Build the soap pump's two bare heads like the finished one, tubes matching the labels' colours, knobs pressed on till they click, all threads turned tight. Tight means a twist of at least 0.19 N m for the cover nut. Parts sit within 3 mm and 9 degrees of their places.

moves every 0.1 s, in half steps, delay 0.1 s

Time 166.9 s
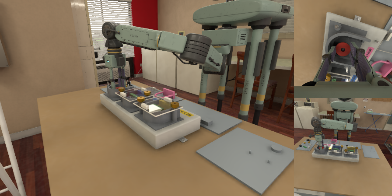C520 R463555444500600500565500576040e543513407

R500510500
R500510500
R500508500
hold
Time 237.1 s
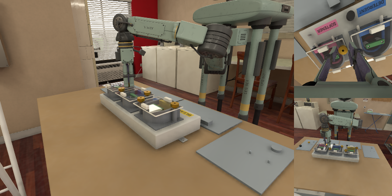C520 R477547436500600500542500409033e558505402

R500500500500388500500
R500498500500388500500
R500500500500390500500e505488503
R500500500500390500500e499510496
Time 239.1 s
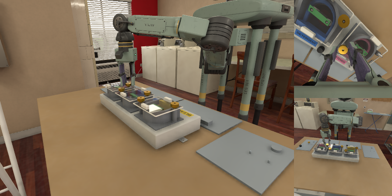C520 R477547436500600500400500509033e560501403

R500500500500388500500e500500500
R502500500500392500500e500500500
R500500500500412500500
R500500500500442500484
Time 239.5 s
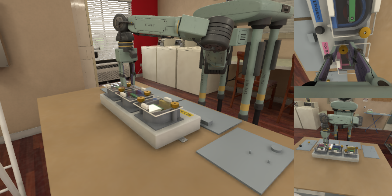C520 R477548436500600500422500437033e560499404

R500500500500490500500
R500500500500536500500
R500500500500574500500
R500500500500598500500e489536487
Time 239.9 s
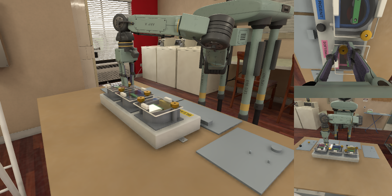C520 R477547436500600500408500461025e560500403

R500500500500610500500
R500500502500612500490
R500500502500610500500
R500500502500612500500
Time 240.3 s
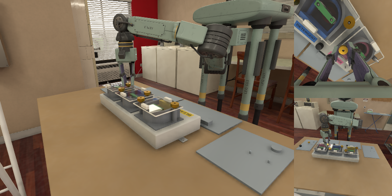C520 R477548436500600500406500534024e557508401

R500500502500610498500e496510499
R500500502500610498500
R501500502500610500500e502498500
R501500502500610500500e504492501
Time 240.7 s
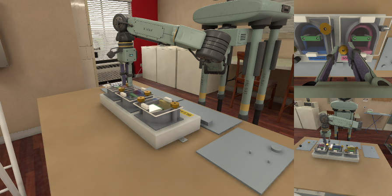C520 R477548436500600500461500592024e557510401

R501500502500610498500
R501500502500610498500e500496502
R501500502500612500500
R501500502500610500500e499508498
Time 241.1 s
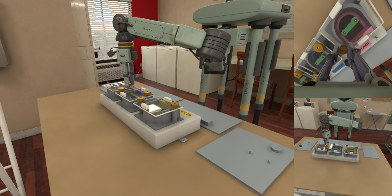C520 R476548436499600500542500591024e557510401

R501500502500610500500e502494500
R503500503500612500500
R504500501500612500500e500500500
R504500501498612500500e501494502
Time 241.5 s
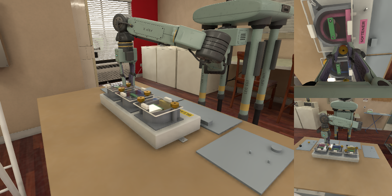C520 R476548436500600500598500520024e556510400

R504500501498610500500e500500500
R502500500500610500500e504492501
R502500500500610498500
R502500500500612498500e500500500
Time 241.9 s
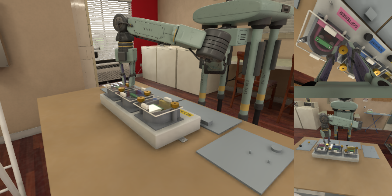C520 R476548436500600500580500440024e556510401

R502500500500612500500e502496500
R502500499500608500500
R502500499500608500500e502496500
R502500500498606500500
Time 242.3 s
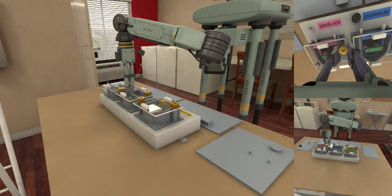C520 R477548436500600500521500402024e557510400

R500500500498588500500e496508499
R500500500500564500500
R500500500500534500500
R500500500500510500500
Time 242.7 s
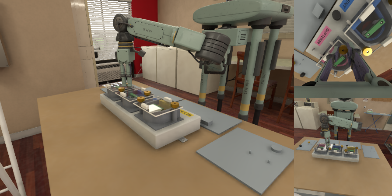C520 R477548436500600500473500404024e556512400

hold
hold
R500500500500478500510
R500500500500450500509
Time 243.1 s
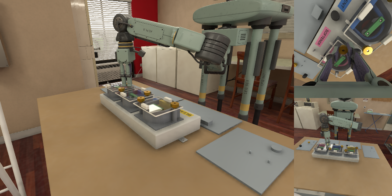C520 R477548436500600500478500402025e556512400

R500500500500422500500
R500500500500400500500
R500500500500392500500e512464509
R500500498500388500500
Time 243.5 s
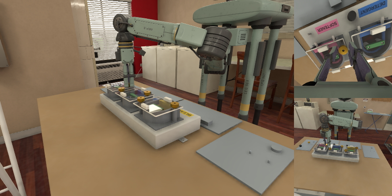C520 R477548436500600500545500411033e558506401

R500500500500390500500
R500500500500388500500e507482506
R500500500500388500500e504494501
R500500500502388500500e504494501
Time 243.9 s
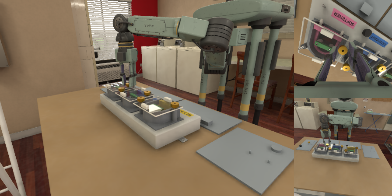C520 R477548436500600500599500484033e559501403

R500500500500390500500e502500499
R500500500500390500500e500500500
R500500500500388500500e499506498
R500500500500390500500
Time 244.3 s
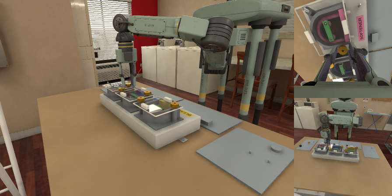C520 R477548436500600500579500561033e559501403

R500500500500388500500e500502500
R502498500500388500500e502500500
R500500500500392500500e499506498
R500500500500388500500e500498500
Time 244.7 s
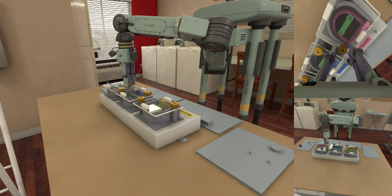C520 R477548436500600500517500599033e560501403

R500500500500390500500e500498500
R500500500500390500500e500500500
R500500500500390500500e498504500
R500500500500390500500e500500500
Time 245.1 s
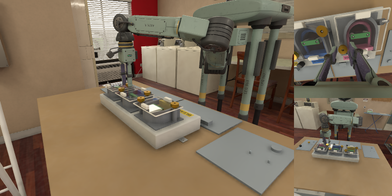C520 R477548436500600500431500572033e560501403

R500500500500388500500e501492502
R500500500500390500500e500500500
R500500500500392500500e500500500
R500500500500390500500e498504500
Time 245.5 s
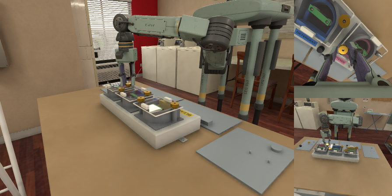C520 R477548436500600500400500497033e560501403

R500500500500390500500
R500500500500394500500e506478510
R500500500500412500500
R500500500500440500484e501494502
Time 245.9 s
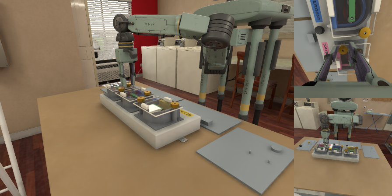C520 R477548436500600500426500433033e561497405

R500500500500490500500
R500500500500536500500
R500500500500574500500
R500500500500600500500e487538486
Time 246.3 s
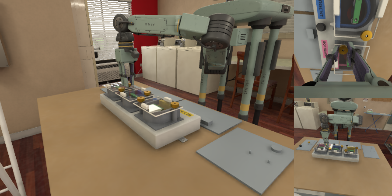C520 R477548436500600500412500453025e560500403

R500500500500608500500
R500500500500612500500
R500500500500612500490
R500500500500610500500
